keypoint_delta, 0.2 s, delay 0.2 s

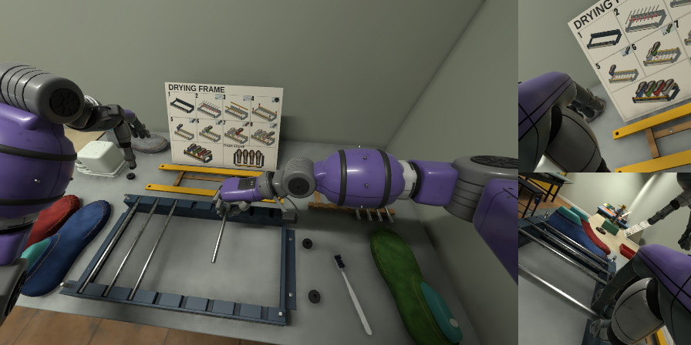R -87 441 252, -38 92 1, -92 -38 11, 5, tips 15 35 124, 23 55 125, 7 55 125, -11 43 56. L -310 322 368, 0 100 0, 13 0 -99, 96, tips 15 12 123, 21 -106 124, 4 -106 125, -12 -107 122. Base. Head -7 49. Camera 552, 0 75 66, 100 0 0

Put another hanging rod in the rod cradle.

R424510449479492501490493500t501514495i499493497m500493496r500500500 L500501500500499500500500500 B500500500
